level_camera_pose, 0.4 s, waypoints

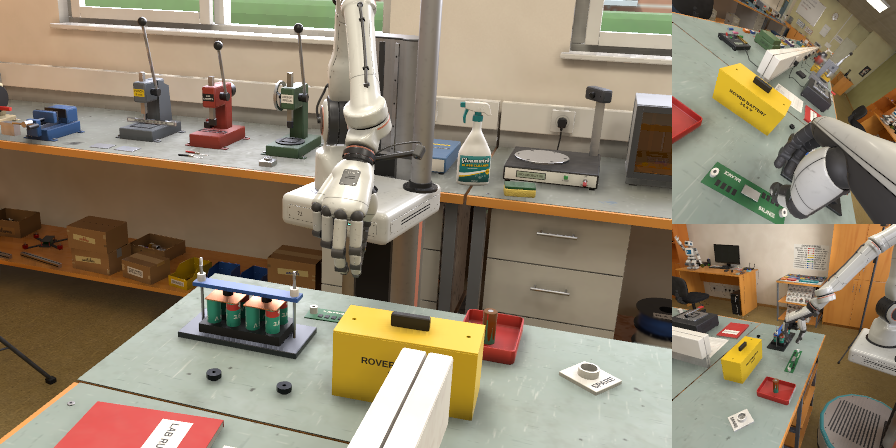R 46 556 1362, -1 100 -1, -31 -1 -95, 23, tips 22 45 176, 33 90 178, 9 89 177, -14 57 93, -31 55 84. Base. Camera 686, 1 33 94, 100 -2 0
R512639591499600499469499405023t500500500i500500500m500500500r500500500l500500500 B500500500

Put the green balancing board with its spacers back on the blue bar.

R515656592500600500469500405025t500498500m500501500l500500501
